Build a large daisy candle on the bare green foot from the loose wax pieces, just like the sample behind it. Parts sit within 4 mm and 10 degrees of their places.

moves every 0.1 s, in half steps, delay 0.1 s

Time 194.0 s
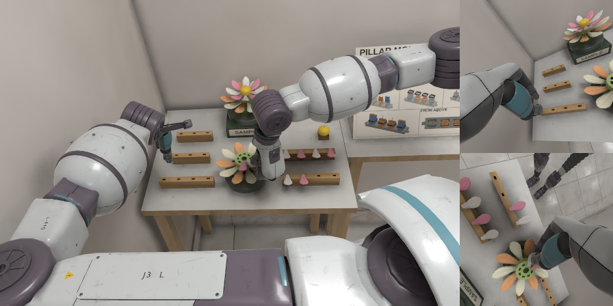C546 R497706429458573554526567431000t521547653i525566655m509556579e616633437 L432689435500600500525500403006t521460653i524424655m508445593e419612298

R468504486504550501500
R467502490504552501500
R467502492504550501500
R468502496504546501500e450530475
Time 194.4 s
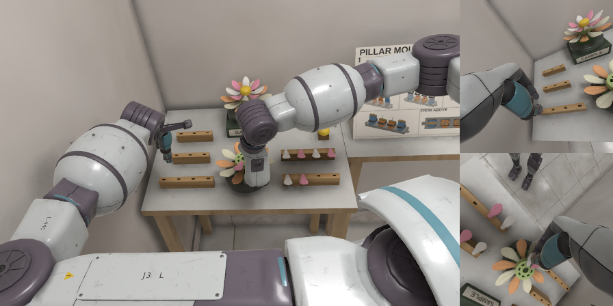C546 R492706426479571568500569428000t521547653i525566655m509556579e605635434 L432689434500600500525500403006t521460653i524424655m508445593e419612298

R471502499504542501500e457538475
R482502500504532501500e467524482
R487500501504520501500t503510497i502491497
Rt501503499i500497499
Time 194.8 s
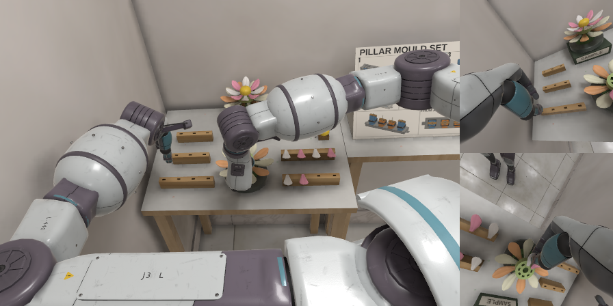C546 R487706426502569573477571433000t521547653i525566655m509556579e595640429 L432689434500600500525500403006t521460653i524424655m508445593e419612298

Rt500499500i500501500
hold
R500502502t500501500i500503501
Rt500501500i499503501
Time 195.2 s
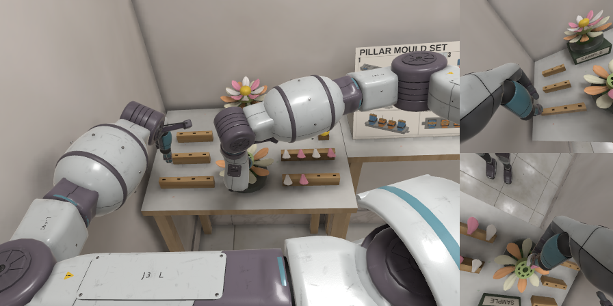C546 R486706426503568573476571434000t521544654i525565655m509556579e595640429 L432689435500600500525500403006t521460653i524424655m508445593e419612298

Rt500499500i499506501
R500500500t500495499i498510499m500499504
Rt500491499i498512499m500498508
Ri499509499m500498509
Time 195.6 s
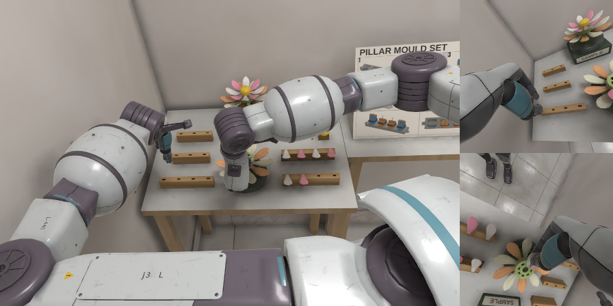C546 R486706426503568573476571434002t521541653i524571656m509555581e595640428 L432689435500600500525500403006t521460653i524424655m508445593e419612298

Rt501497500i500504500m500499507
Rt500501500i500499500m500500506
Rt500503500m500500503
R499494494t500503500m500500503
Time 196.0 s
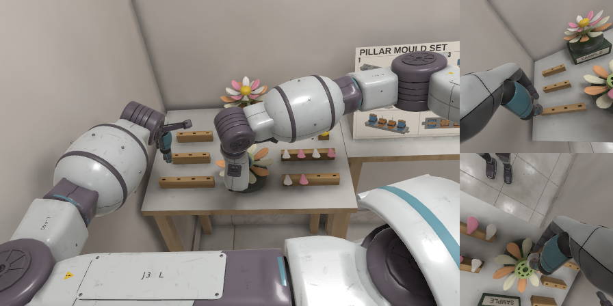C546 R486706426503568573476571434009t521536653i524578655m509554589e595640428 L432689435500600500525500403006t521460653i524424655m508445593e419612298

R501488488
R503480478
R511476470t500501500m500501501
R537480466502500500500
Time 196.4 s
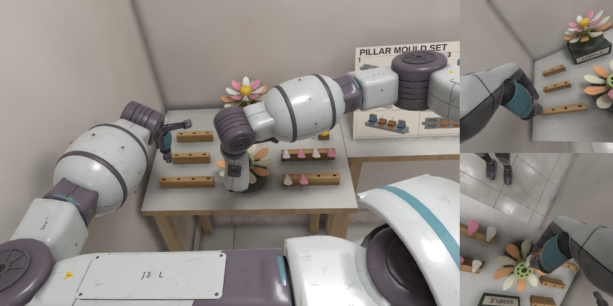C546 R487703422503568573476571434006t521539653i523577655m509554592e595639429 L432689435500600500525500403006t521460653i524424655m508445593e419612298

R567488469504500499500
R593500471504500499500
R610508473505500497500
R617514475507500498500e585500523
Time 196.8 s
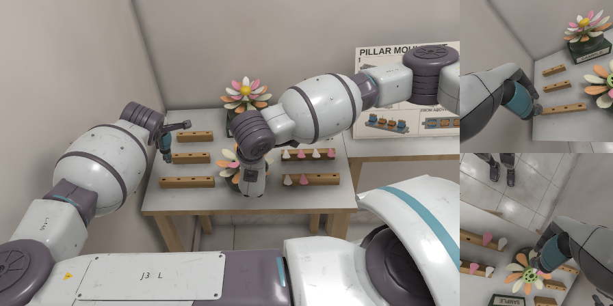C546 R499701417502566575476573436006t521540653i523577655m509555593e604639432 L432689434500600500525501403006t521460653i524424655m508445593e419612298

R613514474507500498500
R600522479505500497500
R581530487503500497500
R552540498
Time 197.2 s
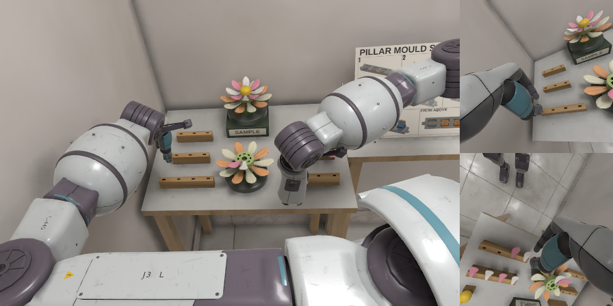C546 R523704412502562578477576440006t521540653i523577655m509555593e622640437 L432689435500600500525501403006t521460653i524424655m508445593e419612298

R525546508
R508540510500500498500
R500526508
hold
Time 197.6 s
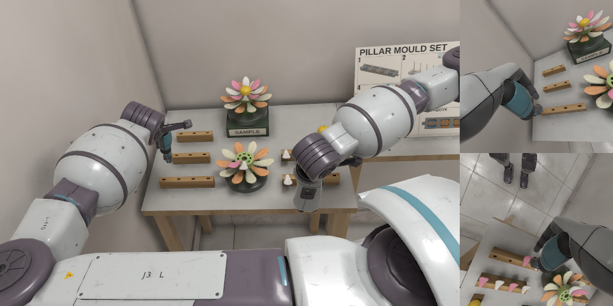C546 R531712413503562579478577440006t521540653i523577655m509555593e629644437 L432689435500600500525500403006t521460653i524424655m508445593e419612298

R500504500
R500500500
hold
hold
hold
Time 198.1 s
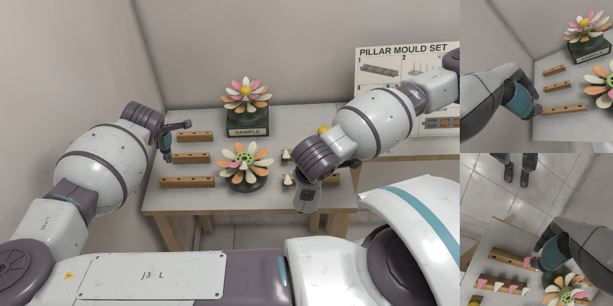C546 R530714413503562579478577440006t521540653i523577655m509555593e629645436 L432689435500600500525500403006t521460653i524424655m508445593e419612298

R501504504500502500500
R500510510
R500514518
R501516523
R501518521
